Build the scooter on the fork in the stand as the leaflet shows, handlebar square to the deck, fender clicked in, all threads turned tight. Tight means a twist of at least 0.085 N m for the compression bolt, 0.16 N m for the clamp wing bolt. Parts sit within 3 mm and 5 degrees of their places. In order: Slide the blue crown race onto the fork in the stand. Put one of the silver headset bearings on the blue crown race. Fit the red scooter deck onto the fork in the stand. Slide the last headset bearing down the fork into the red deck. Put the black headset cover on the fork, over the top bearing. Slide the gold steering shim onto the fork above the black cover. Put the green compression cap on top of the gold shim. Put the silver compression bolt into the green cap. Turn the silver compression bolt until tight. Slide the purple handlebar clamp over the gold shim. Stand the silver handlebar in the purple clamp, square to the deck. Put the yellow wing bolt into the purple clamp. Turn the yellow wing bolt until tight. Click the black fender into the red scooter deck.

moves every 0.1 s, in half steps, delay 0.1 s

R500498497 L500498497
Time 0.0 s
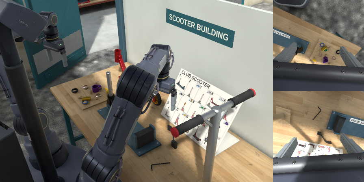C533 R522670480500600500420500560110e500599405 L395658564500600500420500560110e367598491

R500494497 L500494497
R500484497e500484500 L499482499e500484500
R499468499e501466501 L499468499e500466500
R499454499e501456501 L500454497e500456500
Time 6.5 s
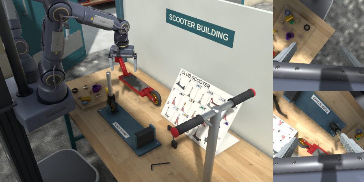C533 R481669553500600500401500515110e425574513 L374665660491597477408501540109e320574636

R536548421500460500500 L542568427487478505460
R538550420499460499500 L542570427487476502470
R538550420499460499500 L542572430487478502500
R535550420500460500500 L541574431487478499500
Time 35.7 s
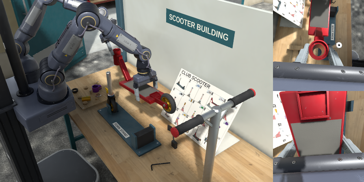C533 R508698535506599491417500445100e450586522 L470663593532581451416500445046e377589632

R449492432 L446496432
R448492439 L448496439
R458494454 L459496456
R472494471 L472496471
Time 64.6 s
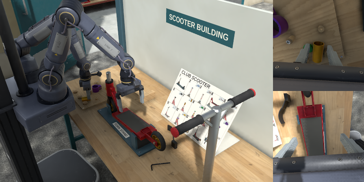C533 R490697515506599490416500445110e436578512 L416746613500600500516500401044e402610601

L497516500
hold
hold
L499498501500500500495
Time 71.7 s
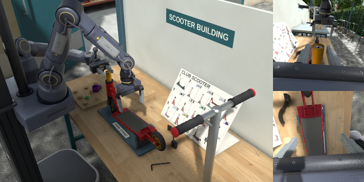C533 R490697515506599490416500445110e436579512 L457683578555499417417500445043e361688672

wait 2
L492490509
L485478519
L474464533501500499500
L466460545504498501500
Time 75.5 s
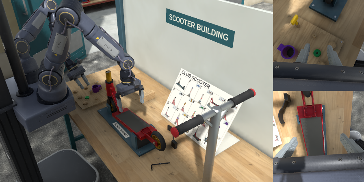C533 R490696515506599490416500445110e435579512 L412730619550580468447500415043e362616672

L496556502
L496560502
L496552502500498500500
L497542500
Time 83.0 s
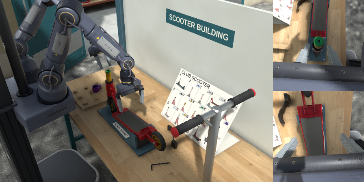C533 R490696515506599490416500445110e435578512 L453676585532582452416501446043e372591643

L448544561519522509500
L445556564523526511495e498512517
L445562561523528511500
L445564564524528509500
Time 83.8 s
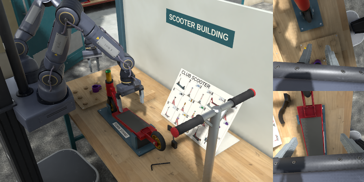C533 R490696515506599490416500445110e435579512 L431699611507596472402501479033e370594649

L452584559523526502500e524522507
L453582558524524501495e528522499
L456580555524522501500e534522491
L459576552521522501500e536522485
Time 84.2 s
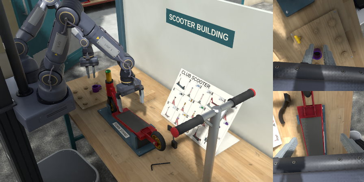C533 R490696515506599490416500445110e436578512 L422716623502599488400501498023e375598650

L471554539516516501500
L479534525510510501500
L489516512506506500500
L494504506501502499497
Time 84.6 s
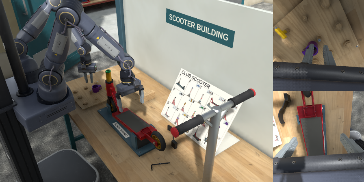C533 R490697515506599490416500445110e436579512 L416729632500600499401500511023e381602647

L497498500500500500497
L499498499500500500497
hold
hold
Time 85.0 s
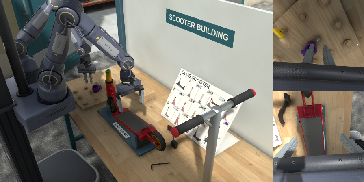C533 R490696515506599490416500445110e436579512 L415730632500600500401500512020e381602647

hold
L497504500
L497512500
L497524500
L497534500
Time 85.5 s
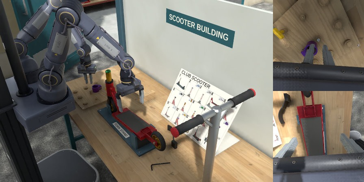C533 R490696515506599490416500445110e436579512 L415731632500600500401500512020e382603647

L497538500
L497538500
L497538500500498500500
L497534500
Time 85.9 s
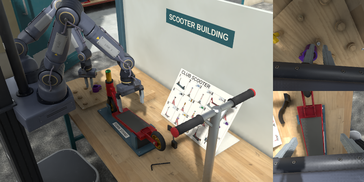C533 R490697515506599490416500445110e436579512 L415739632500600500401500512020e387608645

L497528500
L497518500
hold
hold
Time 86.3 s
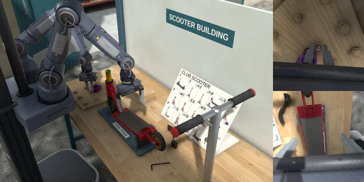C533 R490697515506599490416500445110e436579512 L415745632500600500401500511020e391613644

hold
L497498500501500499480
hold
hold
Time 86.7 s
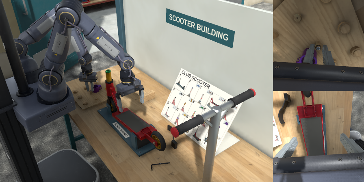C533 R490696515506599490416500445110e436579512 L415745632500600500401500511020e392613644

hold
hold
hold
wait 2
L499486499
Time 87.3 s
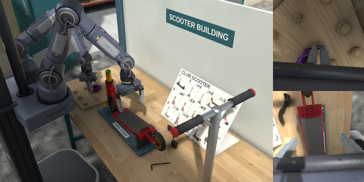C533 R490697515506599490416500445110e436579512 L415745632500600500401500511009e392612643

L500470497499498499500
L508450488499492499500e472468509
L516436477500482500500
L529432461500472500500
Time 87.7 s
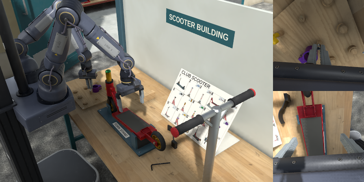C533 R490697515506599490416500445110e436579512 L416738630501600500400501507008e388608644

L537432450499464501500
L540430447499464501500
L538422448500466500500
L537412450500468500500
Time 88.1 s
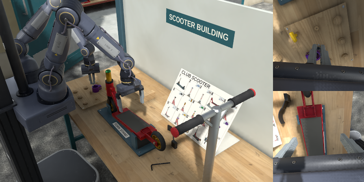C533 R490697515506599490416500445110e435579512 L424723620500600500402500482008e385599637

L536406451500470500500e474460472
L536402451500472500500
L536404454500474500500
L536402451499474499500
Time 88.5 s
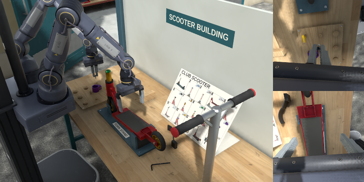C533 R490696515506599490416500445110e435579512 L433703610500600500408500461008e380590630

L534404453500472500500
L536402451500472500500
L536406451500472500500
L538412448499472499500e503494467
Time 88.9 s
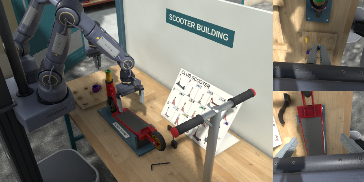C533 R490697515506599490416500445110e435579512 L441682599500600500418500443008e376585622

L541430445500472500500e516504466
L549460434500472500500
L555492428500474500500
L545508441501482499500
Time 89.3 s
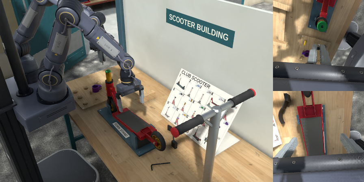C533 R490696515506599490416500445110e436578512 L451670586500600500432500427008e380585613

L530508460500488497500
L512504481
L500502494499498499500
L497500500
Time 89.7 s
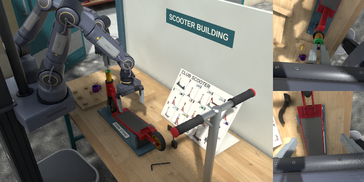C533 R490696515506599490416500445110e435578512 L457672578501600500437500422008e386590606

hold
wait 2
L496500502
L496504502
L496506502
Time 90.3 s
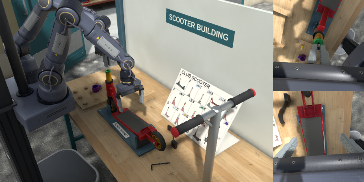C533 R490697515506599490416500445110e435578512 L457672579501600499437500422008e386590606

L496508502
L496510502
L496512502
L497514500
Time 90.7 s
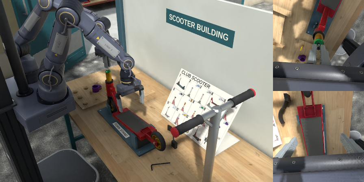C533 R490697515506599490416500445110e435578512 L457674579501600500437500422008e386590606

L497516500
L497516500
L497510500
L496508502
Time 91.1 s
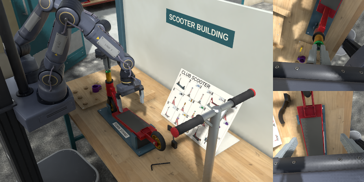C533 R490697515506599490416500445110e435578512 L457678579501600499437500422008e387591606

hold
hold
L497500503501544499500
L497500503501590499500e511512527
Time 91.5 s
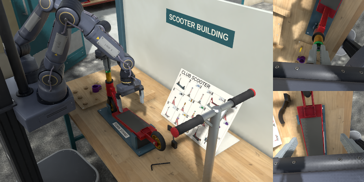C533 R490696515506599490416500445110e436578512 L456678579501600499435500424008e388591606

L497500503503610500500
L497500503503610500500
L497500503501612499500
L497500503500610500500e512518531
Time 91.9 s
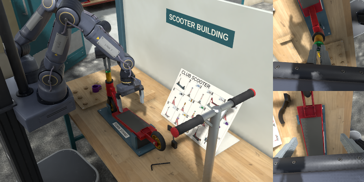C533 R490697515506599490416500445110e435578512 L457678579501600500400501494008e389594611

L496500502500610500500
L496500502501612499500
L496500502501612499500
L496500502501612499500e513524527
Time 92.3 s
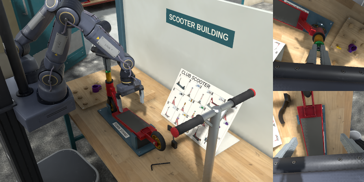C533 R490697515506599490416500445110e435578512 L457678579501600499427501568008e391597617

L496500502503610500500
L496500502503610500500
L496500502500612500500
L497500503500610500500e513526524
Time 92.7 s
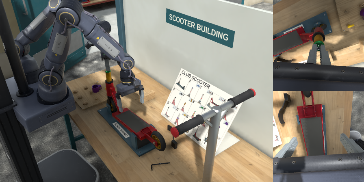C533 R490697515506599490416500445110e435579512 L457678578501600499500501600008e393601622

L497500503501610499500
L497500503501610499500
L497500503501612499500
L497500503503610500500e512526514
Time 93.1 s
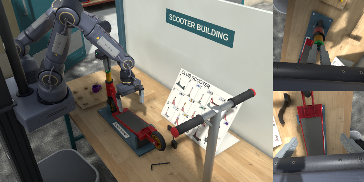C533 R490697515506599490416500445110e435578512 L457678578501600498573501569008e395605627

L497500503501610499500
L497500503501612499500
L497500503501610499500
L497500503501610499500e509524511
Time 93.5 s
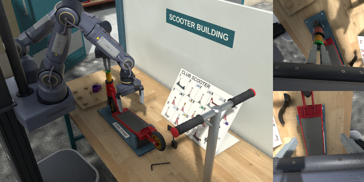C533 R490697515506599490416500445110e435578512 L457678578500600499600500494008e397610630

L497500503501610499500
L497500503501612499500
L497500503501610499500e507522510
L497500503501608499500
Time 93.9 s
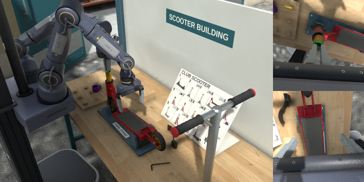C533 R490696515506599490416500445110e435578512 L457678578500600499564500423008e399614632

L497500503501610499500
L497500503500602497500e506520508
L497500503500566497500
hold
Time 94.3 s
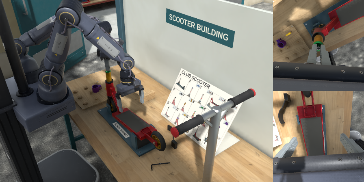C533 R490697515506599490416500445110e435578512 L456679578500600499494499400008e400618633

hold
L497500503501500501500
hold
hold
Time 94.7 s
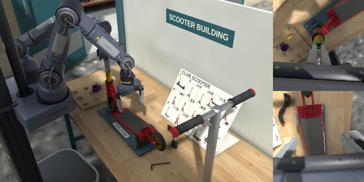C533 R490696515506599490416500445110e435578512 L456679579500600499489499401008e400619634

L497500503501498499512
hold
hold
hold
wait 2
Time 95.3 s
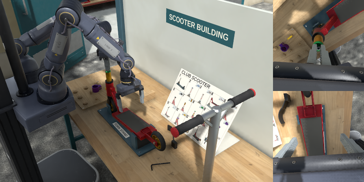C533 R490697515506599490416500445110e435578512 L456679579501600499489499401008e400619634

hold
hold
L497498497500492500500
L496498499500458500500
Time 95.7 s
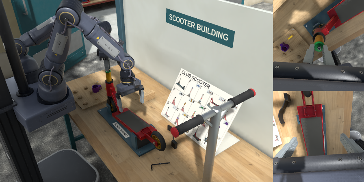C533 R490697515506599490416500445110e435579512 L457679579500600500490500401020e400619634

L497498500500420500500
L497498500500400500500e496486493
L497498500499396501500
L497498500499396501500
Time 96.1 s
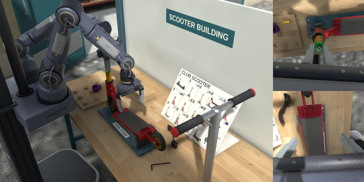C533 R490697515506599490416500445110e435578512 L456679579500600500546500411020e399616633

L497498500500396500500e494484492
L496498499500396500500
L497498500500398500500
L497498500500396500500
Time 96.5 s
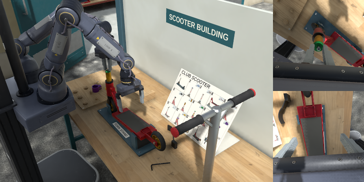C533 R490697515506599490416500445110e435579512 L456679579500600499595500467020e398613631

L497498500500394500500e496484490
L497498500500396500500
L497498500497396500500
L497498500499396499500
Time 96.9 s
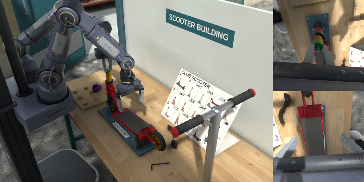C533 R490696515506599490416500445110e436578512 L457679579500600500590500543020e396608629

L497498500500398500500e494484486
L497498500499398501500
L497498500499396501500
L497498500500394500500
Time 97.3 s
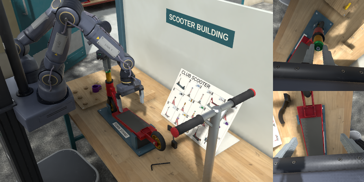C533 R490697515506599490416500445110e436578512 L457679579501600499536501593020e395604626

L497498500500396500500e493486482
L497498500500398500500
L496498502499396501500
L497498500500396500500
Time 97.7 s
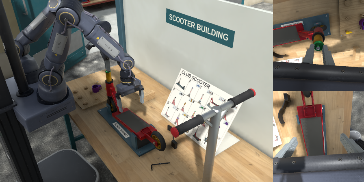C533 R490697515506599490416500445110e435579512 L457679579501600500462500592020e393600621

L497498500500394500500
L497498500499398499500e494486480
L497498500499398499500
L496498502500396500500
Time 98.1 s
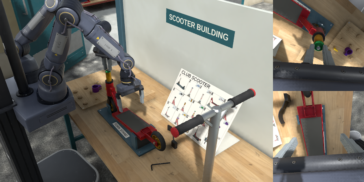C533 R490696515506599490416500445110e435578512 L457679579501600500408501539020e391596616

L497498500500398500500
L497498500500398500500e495492479
L497498500499402501500
L497498500500436500500
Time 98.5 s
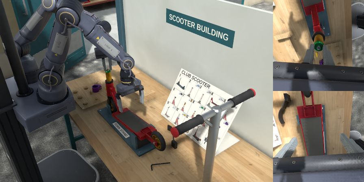C533 R490697515506599490416500445110e435578512 L457678579500600500406500466020e389594611

hold
L496500499500496500500
L496500502499500499480
hold
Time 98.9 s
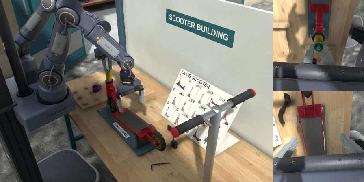C533 R490697515506599490416500445110e435578512 L457679579500600500415500448020e389593609

hold
hold
hold
hold
L497498500500508500500
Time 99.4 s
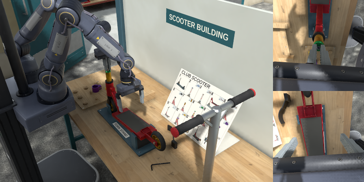C533 R490696515506599490416500445110e435578512 L456679579501600500414501448008e389593609

L497498500500542500500
L497498500500580500500
L497498500500600500500
L497498500501604499500
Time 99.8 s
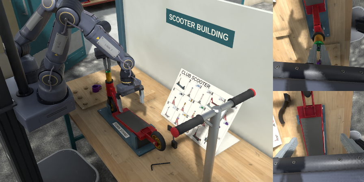C533 R490697515506599490416500445110e435578512 L456679579501600500403501476008e389594612

L497498500501604499500e511518527
L497498500500604500500
L496498499500602500500
L494498500500604500500
